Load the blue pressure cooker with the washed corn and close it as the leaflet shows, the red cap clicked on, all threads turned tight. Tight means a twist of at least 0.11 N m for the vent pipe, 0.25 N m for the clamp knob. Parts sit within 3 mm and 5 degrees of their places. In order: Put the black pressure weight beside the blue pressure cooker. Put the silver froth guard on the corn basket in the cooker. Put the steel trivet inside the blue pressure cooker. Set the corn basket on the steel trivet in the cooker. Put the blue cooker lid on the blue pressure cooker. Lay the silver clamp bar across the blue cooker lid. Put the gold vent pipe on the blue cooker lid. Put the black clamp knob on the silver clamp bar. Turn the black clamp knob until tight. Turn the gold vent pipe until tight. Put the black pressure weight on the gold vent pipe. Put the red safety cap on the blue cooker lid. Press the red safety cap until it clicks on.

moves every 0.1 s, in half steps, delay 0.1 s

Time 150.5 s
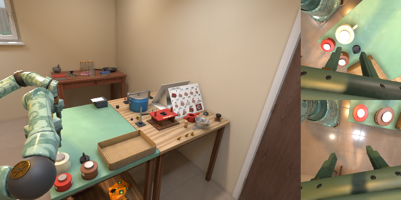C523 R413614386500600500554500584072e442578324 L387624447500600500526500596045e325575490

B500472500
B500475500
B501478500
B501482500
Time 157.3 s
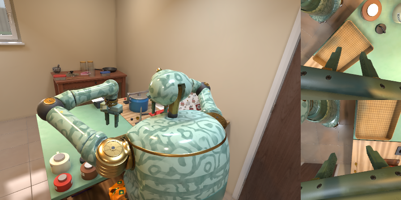C523 R527614477500600500423500563072e590578499 L463624458500600500407500537045e413575400

B502434491
B502435491
B502436491
B502437491
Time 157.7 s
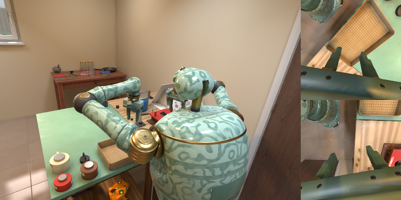C523 R552614491500600500424500565072e618578513 L487624473500600500408500539045e438575419

B501439491
B501442492
B502444492
B502446492
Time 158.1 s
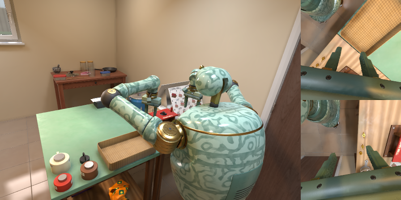C523 R578614505500600500426500567072e645578525 L513624489500600500409500542045e463575436

B501448493
B501452494
B501456494
B501459494
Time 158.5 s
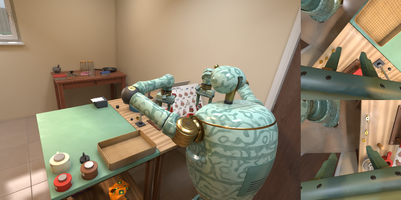C523 R603614517500600500428500569072e668578534 L538624502500600500410500544045e484575449

B501463495
B502467495
B501472496
B501476497
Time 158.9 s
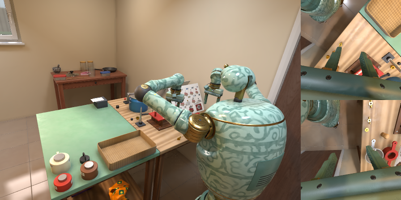C523 R619614524500600500429500570072e685578541 L553624511500600500411500545045e499575459

B501481497
B500485497
B500490498
B500495500
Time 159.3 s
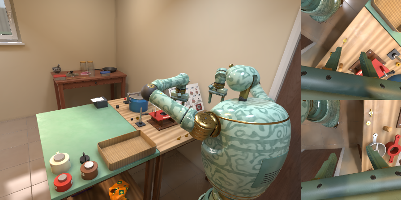C523 R627614528500600500429500571072e694578544 L561624515500600500411500546045e508575464

hold
hold
hold
hold
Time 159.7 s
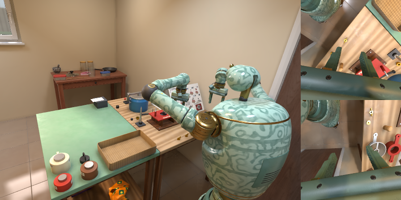C523 R627614528500600500429500571072e695578545 L561624515500600500411500546045e509575465

R512510517500506500500 L522506514500510500500
R522522536500512500500 L543514529500520500500
R539538560500518500500 L568524549500532500500
R549550577500524500500 L583534561500540502500
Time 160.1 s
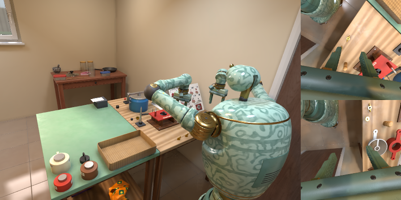C523 R629616532500600500432500574072e699579544 L566625518500600500415500553045e512576470

R554554585500526500500 L587550561500540502500
R554554585502526500500 L583564555502538500500
R552552585502526500500 L574576550502536498500
R552552585502526500500 L568586547502532500500
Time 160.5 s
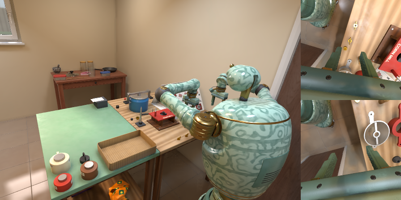C523 R642629552500600500450501586072e711586541 L586638532499600499437500577045e528585486

R554554587502528500500 L563592545502530500500e568586537
R556554586502526500500 L559594542502528500500
R554554585502526500500 L546594531502522500500
R554552587502526500500 L530586519502514500500
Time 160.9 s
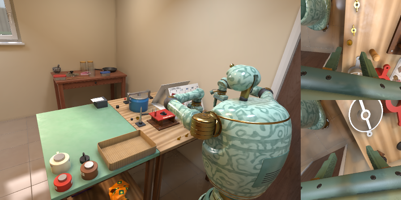C523 R654642571500600499468501595072e718592539 L600658542500600499455501589045e543602494

R554552587502526500500 L513566509
R554554587502528500500 L502544502502502500500
R554552587502528500500 L498522500
R552552585502526500500
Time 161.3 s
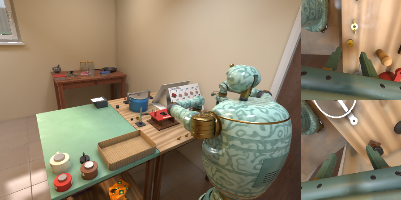C523 R666654590500600499488501599072e718597539 L603671544500600500459500591045e549612495

R552552585502526500500
R549548581502524500500
R537536560502518500500
R522522538502512500500
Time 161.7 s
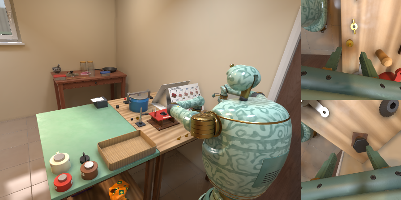C523 R678665608500600499507501600072e710602542 L603671544500600500459500591045e549613494

R510508519
R501502506
hold
R498498500502500500500
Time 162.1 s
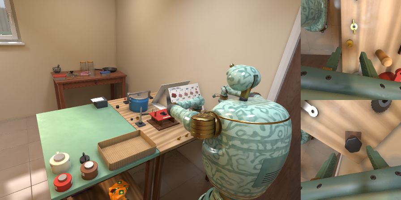C523 R680667611500600499510501599072e705604544 L603671544500600500459500591045e549613494

hold
R500500500 L502502498
R499514506 L504520498
R499530512 L508538499
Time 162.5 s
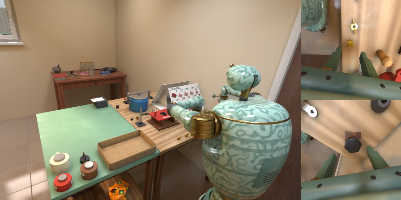C523 R680667612500600500510500599072e705604544 L603672544500600500459500591045e549613494

R499538508 L506550499
R500538502 L504554500
R500534500 L504552498
R500530498 L502546498
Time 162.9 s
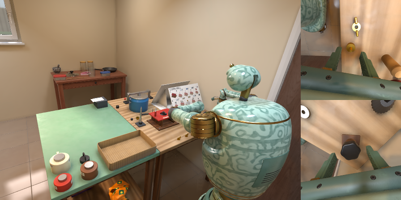C523 R680676613500600500510500599072e701608545 L604683544500600500459500591045e552619493

R500522500 L500534498
R500514500 L500520498
L500510500
R500500498 L500502500
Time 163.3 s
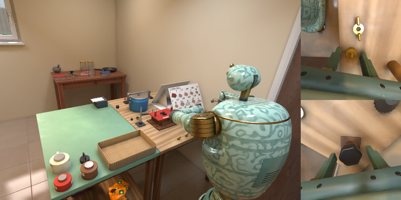C523 R680680613500600500510500599072e699611545 L604690544500600500459500591045e554624492

hold
hold
R500498500500500500460 L500498498500500500460
R500498500500500500460 L500498498500500500460
R500498498500500500460 L500498500500500500460
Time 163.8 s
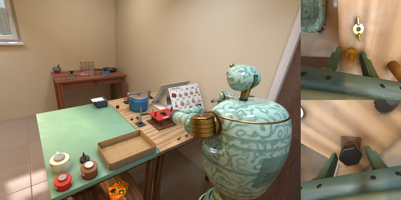C523 R680680613500600500510500599052e699611545 L604690544500600500459500591041e554624492

R500498498500500500490
R502498498500500500490
R500498498500500500490
hold
R500498500
hold
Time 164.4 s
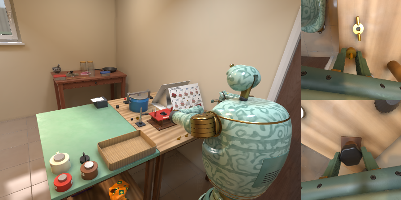C523 R680680613500600500510500599048e699611545 L604690544500600500459500591024e554624492

hold
hold
R500480498 L500480498
R500458498 L500456498
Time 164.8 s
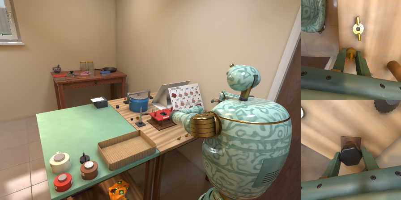C523 R680680613500600500510500599048e699611545 L604690544500600500459500591024e554624492

R500434498 L500430500
R498418498 L500414498
R495410494500498500500 L495406492500498500500
R489412487500492500500 L489408487500496500500
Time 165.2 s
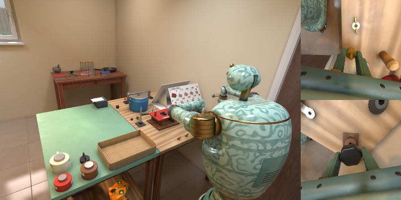C523 R679665613500600500510500599048e703604545 L604674544500600500459500591024e551616494

R475418473500484500500 L477410472500494500500
R459426460498474500500 L465414458498490500500
R444434446498464500500 L452416445498484500500
R433438435500456500500 L445418436498482500500
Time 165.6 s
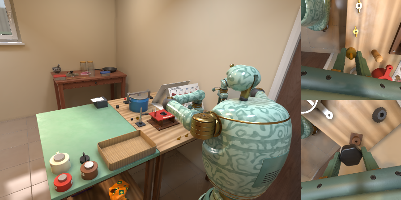C523 R672647607500600501495499600048e708595543 L598655537500600501453499588024e541603493

R428440429500454500500 L442418430498482500500
R426440428498452500500e496480500 L440418430498482500500
R426440428498452500500e490476501 L440418432498480498500
R426440428498452500500 L442418432498480498500
